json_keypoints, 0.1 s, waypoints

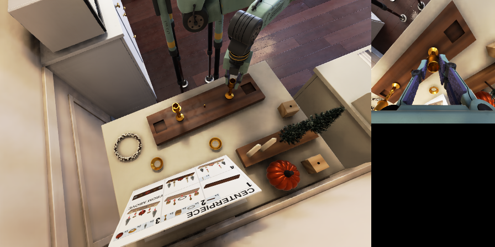R 538 106 151, 0 0 -100, 45 89 0, 26. Base. Camera 932 -61 754, -37 -6 -93, 12 99 -12
{"arm": {"points": [538.0, 105.7, 270.6, 527.7, 85.4, 150.5, 548.6, 126.4, 150.6]}, "base": [0.0, 0.0, 0.000]}

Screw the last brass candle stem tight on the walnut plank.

{"arm": {"points": [538.3, 106.4, 270.5, 520.8, 102.6, 150.5, 556.2, 110.2, 150.6]}, "base": [0.5, 0.0, 0.000]}
